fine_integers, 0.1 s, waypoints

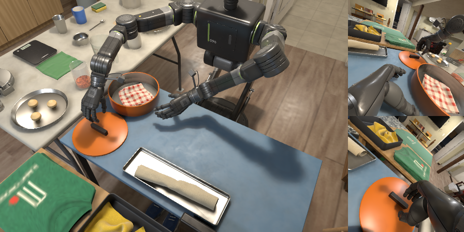R 728 -262 857, -1 0 -100, 99 12 -1, 40, tips 15 19 124, 21 74 125, 4 74 125, -13 75 122, -28 77 109. L 499 -86 829, 0 -84 -54, -100 0 0, 96, tips 15 12 123, 21 -104 125, 4 -106 126, -13 -106 122, -28 -105 102. Base. Camera 1166 395 1691, -55 -35 -76, -54 84 0
72812,-26238,85712,-20738,-23482,43,3984,1498,1911,12400,2116,7389,12536,353,7401,12549,-1257,7468,12208,-2752,7688,10880,49935,-8615,82941,16195,-16189,8843,9600,1497,1214,12286,2119,-10402,12480,397,-10641,12560,-1254,-10649,12190,-2845,-10452,10215,0,0,0

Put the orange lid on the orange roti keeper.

75972,-26364,84312,-22099,-22334,-52,3998,1507,1889,12401,2113,7443,12600,355,7407,12546,-1255,7473,12204,-2751,7705,10879,49919,-8691,82950,16228,-16252,8799,9600,1497,1242,12350,2121,-10595,12469,401,-10657,12558,-1249,-10606,12189,-2790,-10416,10251,-12,-2,-4
